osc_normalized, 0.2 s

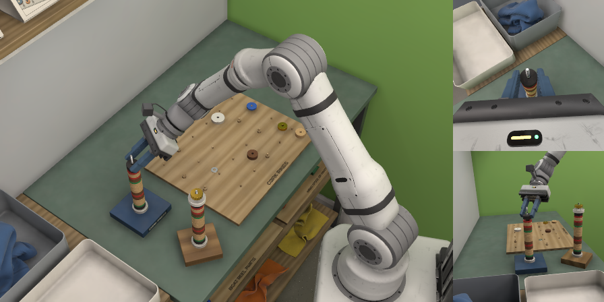R 657 -159 1017, 63 44 -64, 57 -82 1, 30. Base. Camera 242 740 2175, 13 -64 -76, -98 -20 0

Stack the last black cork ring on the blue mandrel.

[0.001, 0.000, -0.020, 0.000, 0.000, 0.000, 0.22, 0.000, 0.000, 0.000]
